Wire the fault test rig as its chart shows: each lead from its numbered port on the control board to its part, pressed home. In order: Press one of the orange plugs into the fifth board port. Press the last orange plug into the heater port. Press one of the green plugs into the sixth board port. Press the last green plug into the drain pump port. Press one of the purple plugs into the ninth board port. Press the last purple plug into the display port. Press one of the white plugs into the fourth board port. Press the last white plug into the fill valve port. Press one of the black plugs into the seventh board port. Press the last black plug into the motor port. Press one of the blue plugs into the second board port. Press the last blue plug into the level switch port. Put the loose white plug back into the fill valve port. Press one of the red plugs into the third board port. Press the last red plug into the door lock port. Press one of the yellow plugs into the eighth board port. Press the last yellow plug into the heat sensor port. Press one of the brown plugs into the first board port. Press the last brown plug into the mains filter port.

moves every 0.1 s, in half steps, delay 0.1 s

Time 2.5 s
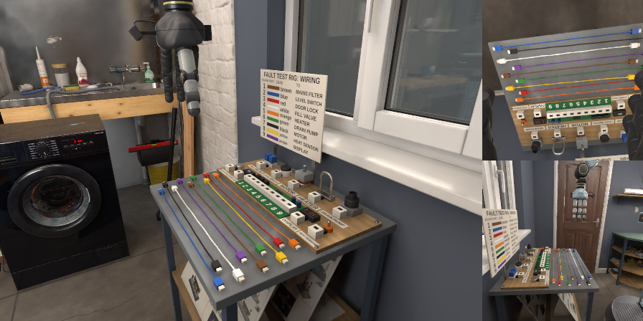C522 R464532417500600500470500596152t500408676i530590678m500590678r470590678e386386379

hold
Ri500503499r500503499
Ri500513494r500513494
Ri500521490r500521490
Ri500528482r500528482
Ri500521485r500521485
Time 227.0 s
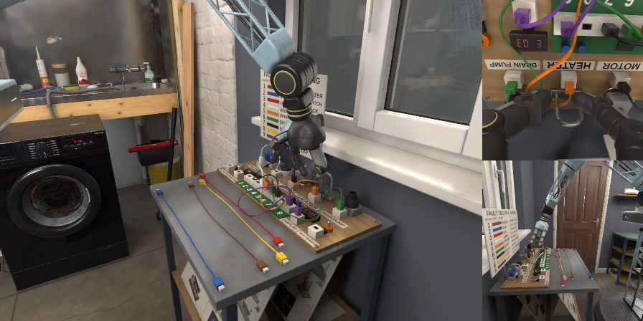C522 R541585434523595520455493589023t500476676i530625657m500522678r470624657e445438439

R481430506497488500500t500504499i500494505m500494498r500495505
R466452512494478501500t500500501i500501500m500499500r500501500
R450480517492468501500t500500501m500501501r500501499
R442500521492464501500
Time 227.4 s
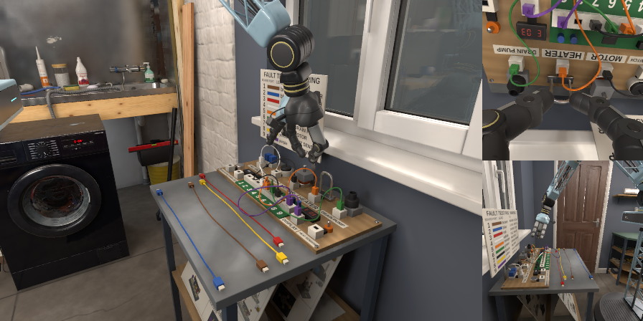C522 R535571436521596520445495583017t500477676i530623659m500518677r470623658e437426440

R439508522490462503500i500501499r500502498
R439508522490462503500m500501500r500504496
R437510521492460501500
R437510521492462501500r500504496e483480500
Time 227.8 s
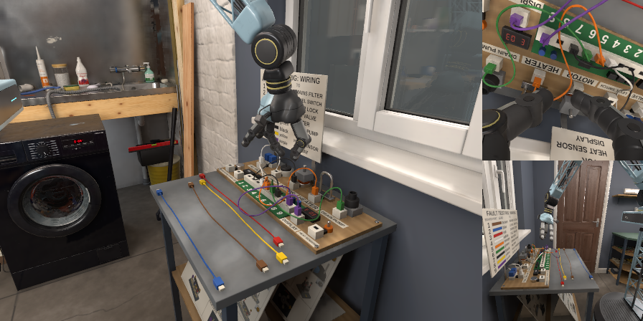C522 R522573440515597519424500565020t500477676i530624657m500520678r470622659e432422441

R439508522492462501500
R439508522490462503500
R437510521490462503500
R439510522492462501500
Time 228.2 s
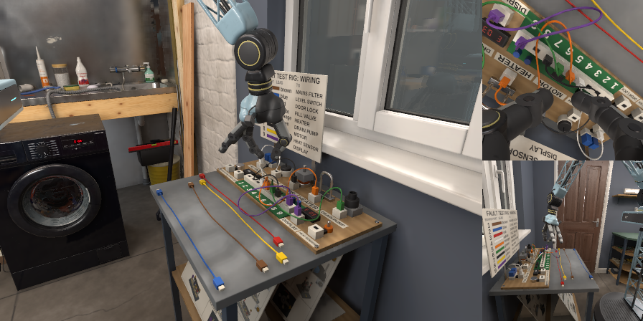C522 R509575445510598516409503540020t500477676i530624657m500520678r470622659e428418443

R437510521492462501500
R437510521490462503500
R435510524490462503500
R428512526492462501500
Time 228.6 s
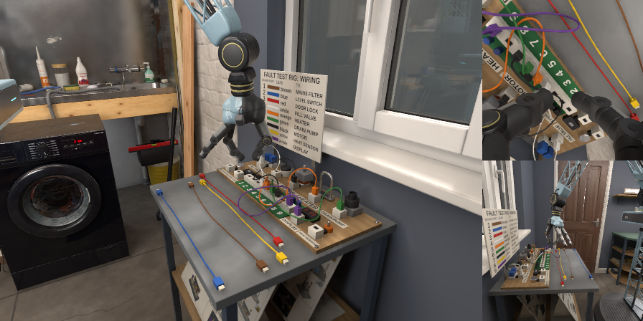C522 R496577449505599512401504513020t500477676i530624657m500520678r470622659e422416445

R422514527492462501500
R411522529492464501500
R403528533493468502500
R398532534493474502500
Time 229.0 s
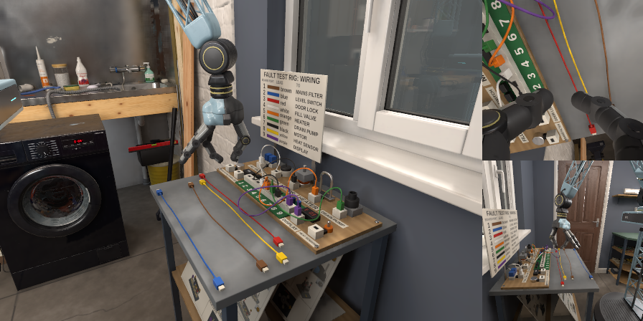C522 R478581455503600507401504486020t500477676i530624657m500520678r470622659e415413450

R398534534494480501500
R398536534496484502500e474500521
R398536534496484502500e478504519
R398536534497484500500e476506525
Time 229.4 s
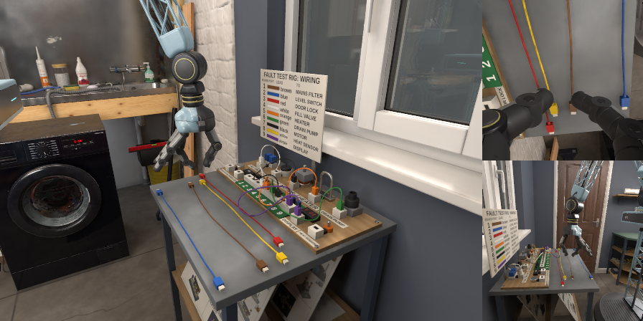C522 R457588462501600504404502471020t500477676i530624657m500520678r470622659e410414454

R396538532497484500500e476510529
R399536532496484502500e476514532
R405534531496486502500
R421528526497488500500
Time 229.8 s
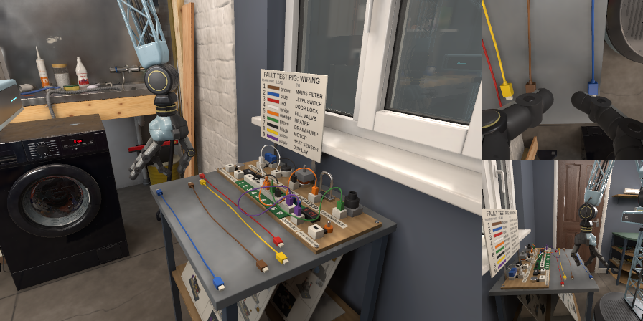C522 R435596469500600501408501460020t500477676i530624657m500520678r470622659e404416461

R441522519499492502500
R470510507
R489502502500498500500
R500500500
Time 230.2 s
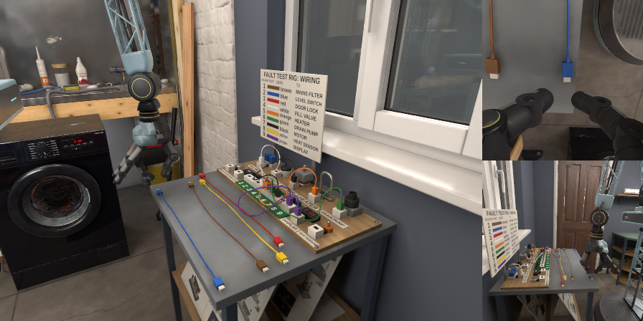C522 R425600472500600500410500456020t500477676i530624657m500520678r470622659e402418464

hold
hold
hold
R507514480502498501500
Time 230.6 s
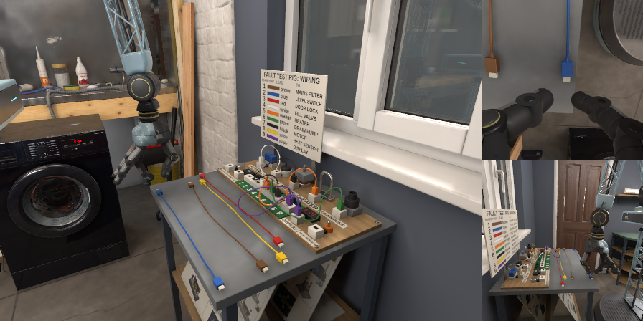C522 R425600472501600500411500455020t500477676i530624657m500520678r470622659e402418464

R512530464
R514540461500498503500
R508538473
R501536488500498500500
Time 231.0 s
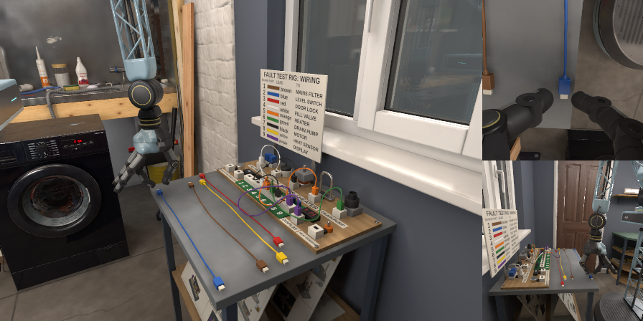C522 R427606466500600500411500454020t500477676i530625657m500520678r470622659e417423458

R502532497
R501518498
R498506499
Rt500503500m500496500r500503497
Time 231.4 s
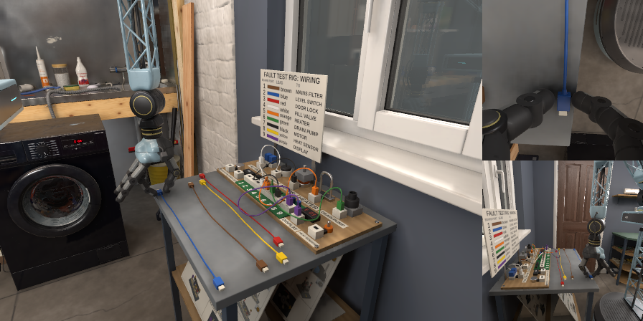C522 R428611465500600500412500453019t500478676i530624657m500520678r470622659e422427457

Rt500505500m500495500
Rm500495500
Rt500505500m500499500
Rt500505500
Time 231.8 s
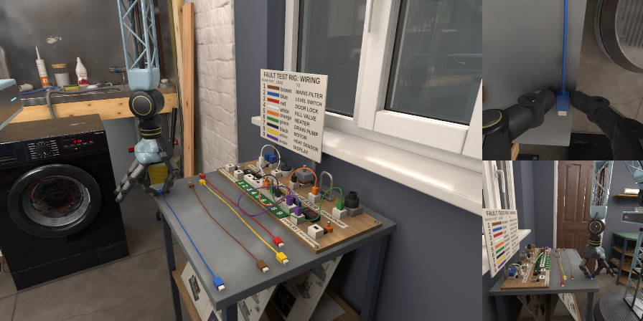C522 R428611465500600500412501453015t500480676i530624657m500518679r470621660e423427456

Rt500501500m500497499
R498506499t500503498i500497503m500492497r500501499
Rt500503498i500493506m500491497r500498502
Ri500493506r500496503
Ri500492506r500496503
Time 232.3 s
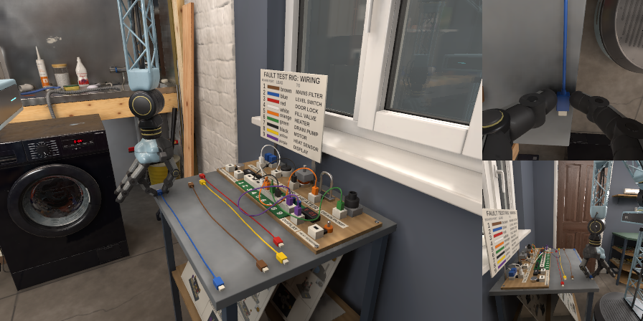C522 R427611465500600500412500453013t500482675i530621660m500518678r470619662e422427457

Ri500492506r500496503
Ri500492506r500495504
Ri500492505r500494504
R500490500r500496502
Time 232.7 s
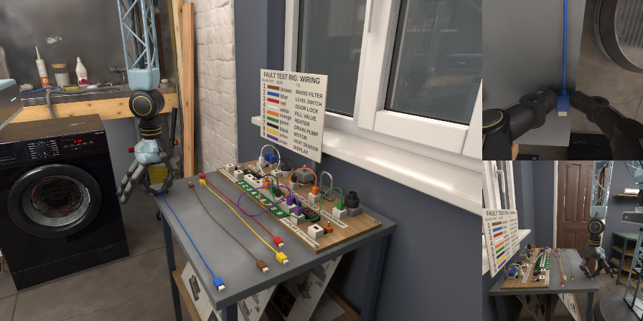C522 R427611465500600500412500453012t500482675i530612667m500518678r470614666e422427457

R500466500r500499500
R502440501500502500500i500497502r500497501
R505422504500504500500m500494498r500495503
R520426513502510501500
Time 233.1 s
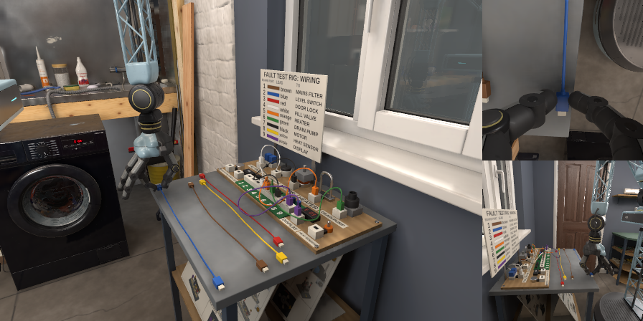C522 R428603465500600501411500454012t500481675i530607670m500517678r470610668e411417457

R544448528502520501500e436472515
R565474541503528500500e466500522
R575494546504534501500e487520528
R580502550507536500500
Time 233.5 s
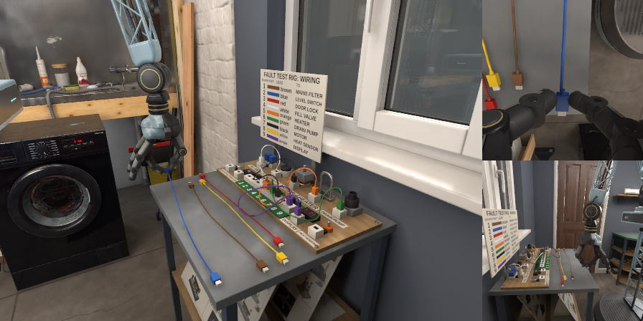C522 R438593472500600503405501469012t500481675i530605671m500517678r470606671e402415461

R582506551507538500500
R582504551506538499500
R579506551507538498500
R581504553508536499500
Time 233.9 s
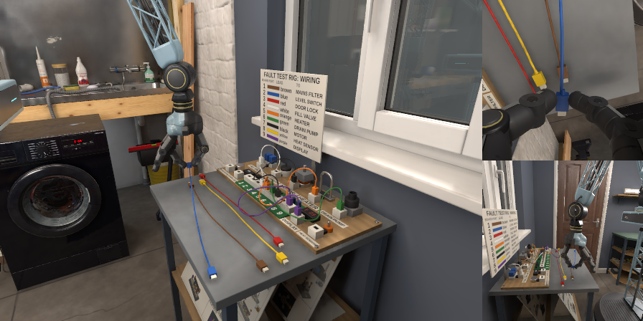C522 R455594483500600507400500496012t500481675i530605671m500517678r470606671e403423468

R583504549508536499500
R583506549508536499500
R581510553507534498500e519548522
R573514547506526499500e521548518
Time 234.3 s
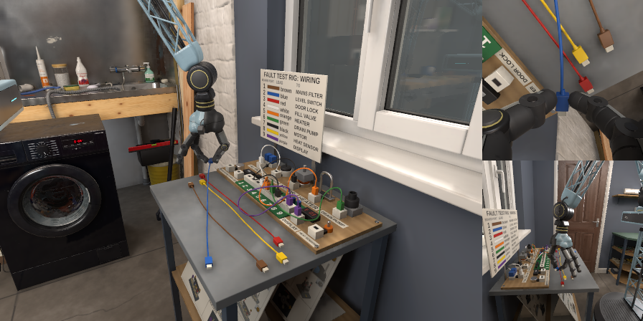C522 R472595494502599512403500523012t500481675i530605671m500517678r470606671e406433473

R558518536503514500500e521544516
R536516522
R516508509
hold
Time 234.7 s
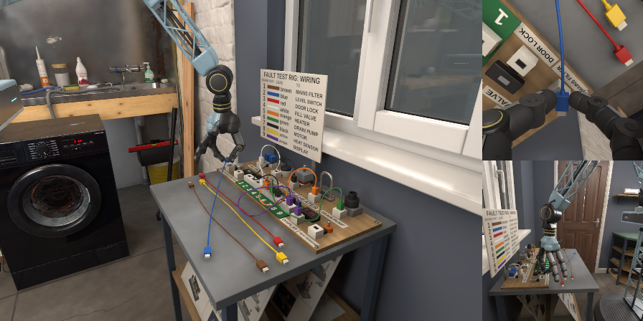C522 R482598500503599512405499532012t500481675i530605671m500517678r470606671e409440476

hold
R498500499501500498500
R500500500
hold
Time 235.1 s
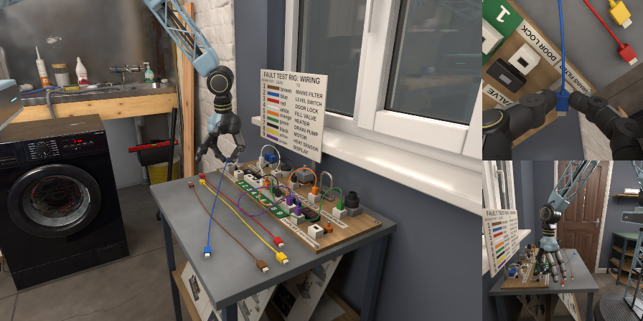C522 R482598500504599513405500532012t500481675i530605671m500517678r470606671e409440476

R501506498
R503518500
R504526498
R503524500
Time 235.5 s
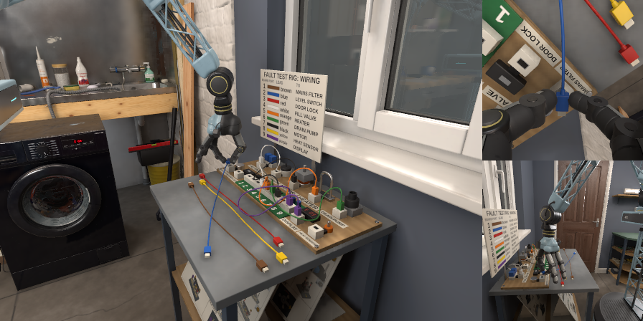C522 R483601500504599513405500531012t500481675i530605671m500517678r470606671e410442476

R501520498
R500518500
R500516500
hold
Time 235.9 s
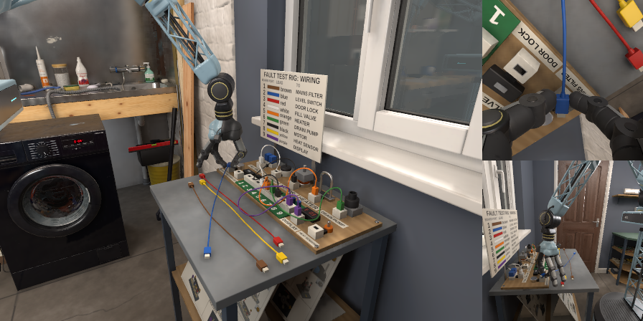C522 R483605500504599513405500531012t500481675i530605671m500516678r470606671e412445477

R500496500500502500500
R498480499499504502500
R497474500495510504500
R494478501492518507500
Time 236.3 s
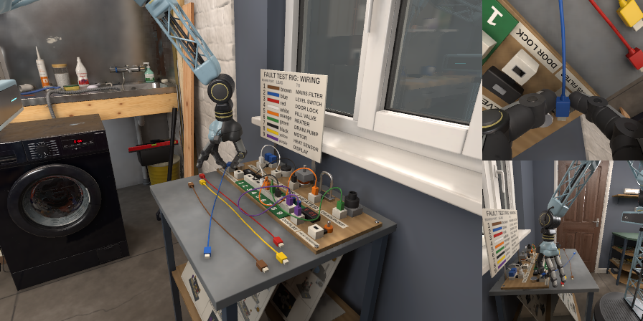C522 R483603500504599512406499534012t500481675i530605671m500516678r470606671e409444478

R490488503488526509500
R490494503487530510500
R489498502486530512500
R492498501486530512500
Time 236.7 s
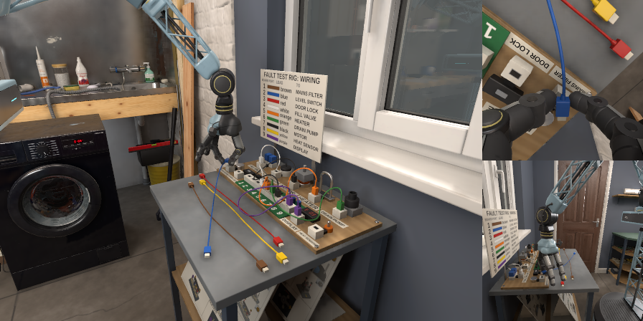C522 R481600500498600505414496551012t500481675i530605671m500516678r470606671e403449484

R490500500486532512500
R489498502486532512500
R490498503486532512500
R492498501485532514500
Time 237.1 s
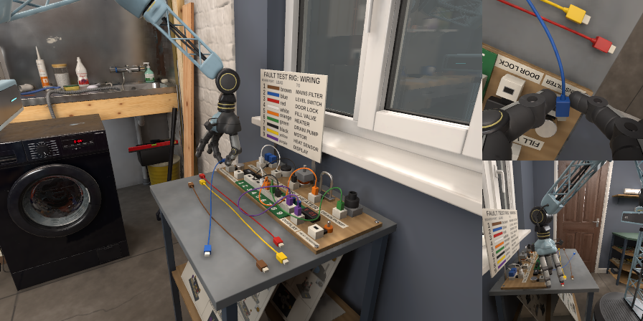C522 R478600501490599496428495570012t500481675i530605671m500516678r470606671e400456488

R491502498485532514500
R490502500486530512500
R492506501486528512500
R494510501489524512500
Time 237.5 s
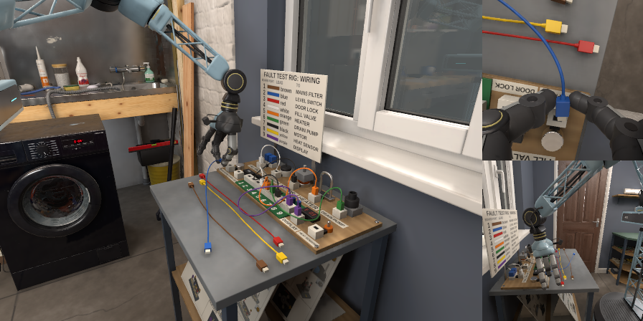C522 R476600501479597489447498585012t500481675i530605671m500516678r470606671e401464490

R498522499492516511500
R501530498494508511500
R502530501
R505514504501500498500
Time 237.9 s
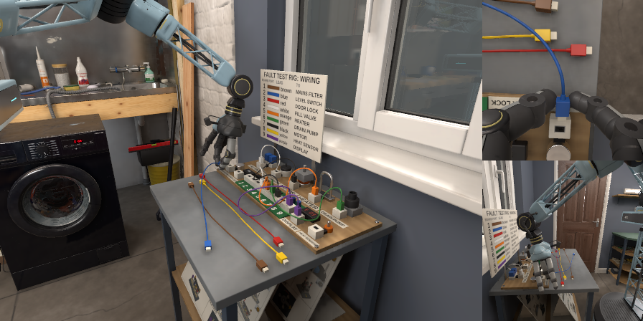C522 R476605500470594485456500590012t500481675i530605671m500516678r470606671e406472489

R508498503507500488500e487476500
R508486503511500478500e470452503
R508482503514500471500
R506480505517498468500
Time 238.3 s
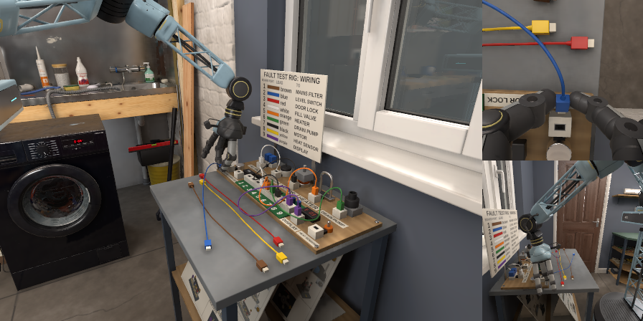C522 R477605501480597491456500590012t500481675i530605671m500517678r470606671e401464490

R509482504518498466500
R511486506515500466500
R509490504513500470500
R506494505511500476500
